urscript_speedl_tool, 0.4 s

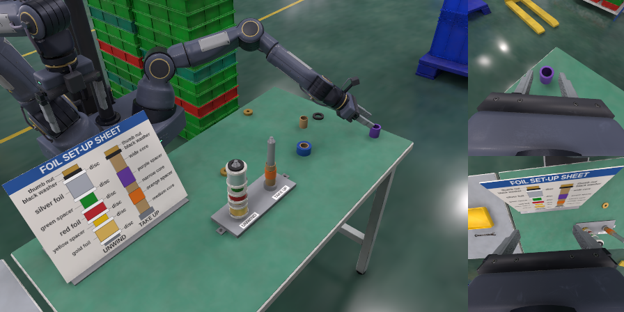R -370 485 750, 0 100 0, 68 0 73, 110. L 448 832 1184, 82 57 -8, -9 0 -100, 52. Base. Camera 1699, -3 64 77, 100 4 0

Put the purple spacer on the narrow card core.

speedl(in_tool([0.000, 0.000, 0.000, 0.00, 0.00, 0.00]), a=5) # right
rq_move(0) # right
speedl(in_tool([-0.014, 0.003, 0.033, 0.00, 0.00, 0.00]), a=5) # left
rq_move(134) # left
set_base([0.000, 0.000, 0.000])
